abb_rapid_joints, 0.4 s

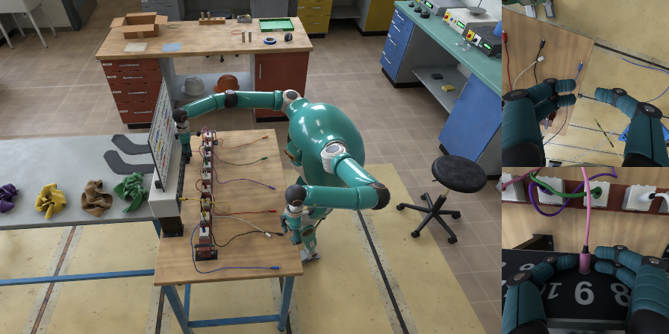R joints 113 44 -72 47 93 -98 -53, 656 -197 192, -2 1 -100, 15 99 0, 25, tips 0 -22 129, 12 20 130, -12 20 130. L joints 99 113 -63 101 110 -100 -75, 394 488 270, 0 0 -100, 2 100 0, 24, tips 0 21 129, 12 -20 130, -12 -20 130. Torso joints 418. Base. Camera 749 1076 1300, -23 -67 -70, -94 33 -1
T_ROB_R: MoveAbsJ [112.8,43.8,-71.7,46.9,93.2,-98.2,-53.3], vmax, fine, tool0;
T_ROB_R: g_MoveTo 24.9;
T_ROB_R: Set_thumb [0.0,-21.7,129.0];
T_ROB_R: Set_index [11.5,20.1,130.3];
T_ROB_R: Set_middle [-11.5,20.4,130.3];
T_ROB_L: MoveAbsJ [98.9,112.9,-63.3,101.2,110.0,-100.1,-75.4], vmax, fine, tool0;
T_ROB_L: g_MoveTo 24.0;
T_ROB_L: Set_thumb [0.0,21.1,129.3];
T_ROB_L: Set_index [11.5,-20.2,130.1];
T_ROB_L: Set_middle [-11.5,-20.0,130.1];
Set_torso [417.6];
Set_base [0.0,0.0,0.0];

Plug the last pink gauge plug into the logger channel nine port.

T_ROB_R: MoveAbsJ [115.1,44.3,-70.7,47.6,93.5,-101.2,-52.7], vmax, fine, tool0;
T_ROB_R: g_MoveTo 28.3;
T_ROB_R: Set_thumb [0.0,-24.3,129.8];
T_ROB_R: Set_index [11.5,19.6,130.4];
T_ROB_R: Set_middle [-11.5,20.1,130.4];
T_ROB_L: MoveAbsJ [98.9,113.0,-63.4,101.2,110.0,-100.1,-75.5], vmax, fine, tool0;
T_ROB_L: g_MoveTo 23.9;
T_ROB_L: Set_thumb [0.0,21.4,129.4];
T_ROB_L: Set_index [11.5,-20.3,130.1];
T_ROB_L: Set_middle [-11.5,-20.1,130.0];
Set_base [0.2,-0.1,0.0];
